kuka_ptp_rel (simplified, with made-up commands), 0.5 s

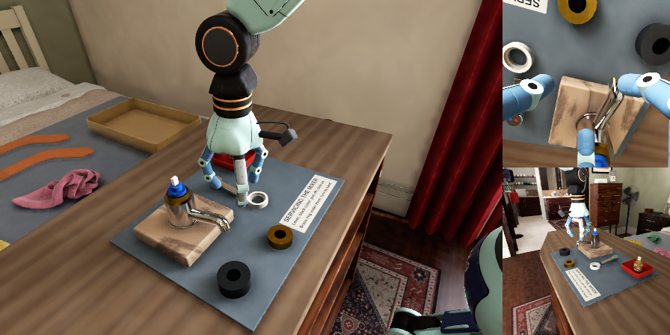R joints -16 24 102 -2 44 -58, 465 143 139, 2 3 -100, 26 97 3, 64, tips 0 -40 147, 35 20 146, -34 20 147. Torso joints 264. Base. Camera 198 482 487, 46 -67 -58, -84 -54 -4

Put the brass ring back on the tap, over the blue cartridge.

PTP_REL {A1 0.61, A2 -0.95, A3 14.63, A4 -2.14, A5 -12.68, A6 -9.82}
GRIP(64.0)
